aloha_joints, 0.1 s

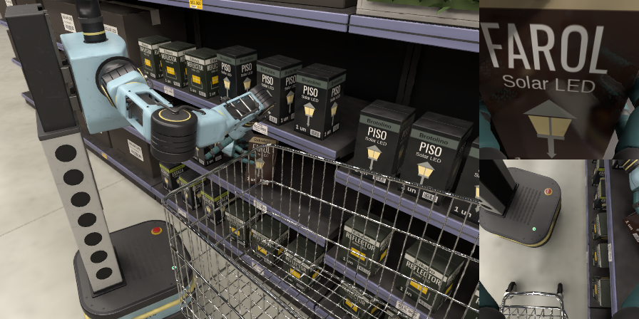R joints 16 87 -24 119 122 -78 6, 333 -246 368, -21 60 -77, 95 32 0, 112, tips 19 -94 113, 19 94 113, -19 94 113, -19 -94 113. L joints 24 16 -63 60 60 19 66, 570 -4 146, 81 -56 -19, -57 -82 0, 112, tips 18 63 131, 19 -81 123, -19 -76 124, -19 62 131. Torso joints 555. Camera -69 -1155 906, 38 77 -52, 89 -46 -3
[0.424, 0.274, -1.098, 1.047, 1.040, 0.327, 1.148, 1.00, 0.018, 0.063, 0.131, 0.019, -0.081, 0.123, -0.019, -0.076, 0.124, -0.019, 0.062, 0.131, 0.279, 1.510, -0.425, 2.085, 2.135, -1.362, 0.103, 1.00, 0.019, -0.094, 0.113, 0.019, 0.094, 0.113, -0.019, 0.094, 0.113, -0.019, -0.094, 0.113, 0.555]

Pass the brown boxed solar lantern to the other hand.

[0.367, 0.295, -1.120, 1.085, 1.005, 0.459, 1.160, 1.00, 0.018, 0.056, 0.132, 0.019, -0.072, 0.128, -0.019, -0.048, 0.133, -0.019, 0.041, 0.135, 0.277, 1.513, -0.425, 2.086, 2.137, -1.359, 0.102, 1.00, 0.019, -0.094, 0.113, 0.019, 0.094, 0.113, -0.019, 0.094, 0.113, -0.019, -0.094, 0.113, 0.555]
